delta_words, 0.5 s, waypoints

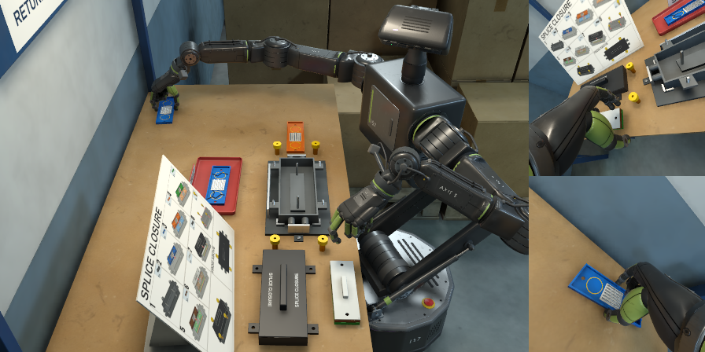R -374 981 1610, -1 100 0, -100 -1 -6, 34, tips 15 13 125, 15 80 126, 7 44 68, -10 40 61, -21 40 55. L 187 914 905, 0 100 0, 95 0 32, 61, tips 15 -9 125, 24 -85 126, 7 -85 125, -10 -40 66, -21 -39 60. Base. Camera 996, -2 63 78, 100 2 0

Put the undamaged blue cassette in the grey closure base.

R left 1 up 10 near 1 tipaway 0 close 15t500508500i500494500m500500498r500502497l500501498 L left 1 close 1t500500500i500500500m500500500r500500500l500500500 B500500500
